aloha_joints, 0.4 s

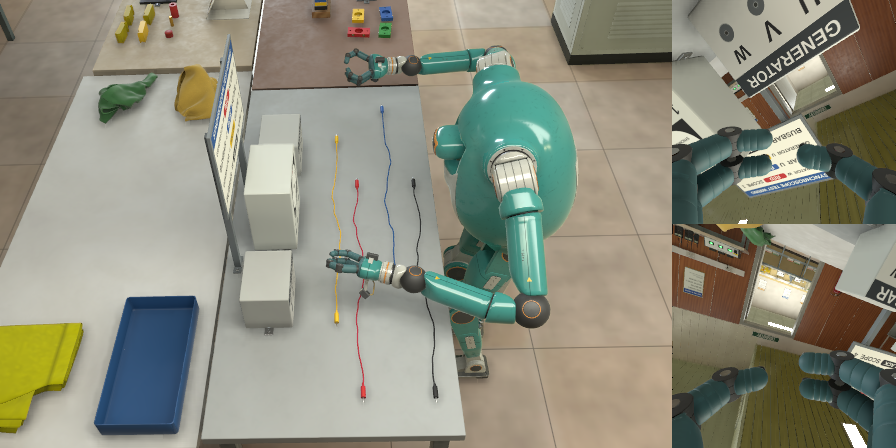R joints -14 60 14 119 -50 -5 0, 476 -432 1063, 98 18 11, -13 92 -38, 24, tips 0 -21 130, 12 20 130, -12 20 130. L joints -8 56 3 121 -40 -9 -32, 487 375 1017, 97 -21 7, 13 80 59, 18, tips 0 19 128, 12 -17 129, -12 -17 129. Torso joints 481. Base. Camera 351 1496 2385, 6 -67 -74, -100 -5 -4
[-0.138, 0.977, 0.044, 2.106, -0.701, -0.161, -0.557, 0.15, 0.000, 0.019, 0.128, 0.012, -0.017, 0.129, -0.012, -0.017, 0.129, -0.243, 1.053, 0.247, 2.083, -0.879, -0.079, -0.004, 0.19, 0.000, -0.021, 0.130, 0.012, 0.020, 0.130, -0.012, 0.020, 0.130, 0.481, 0.000, 0.000, 0.000]

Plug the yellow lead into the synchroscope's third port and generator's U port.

[-0.121, 1.181, -0.041, 2.169, -0.251, -0.569, -0.366, 0.19, 0.000, 0.021, 0.129, 0.012, -0.020, 0.130, -0.012, -0.020, 0.130, -0.100, 1.270, -0.065, 2.112, -0.451, -0.506, 0.131, 0.20, 0.000, -0.021, 0.130, 0.012, 0.020, 0.130, -0.012, 0.020, 0.130, 0.481, 0.000, 0.000, 0.000]
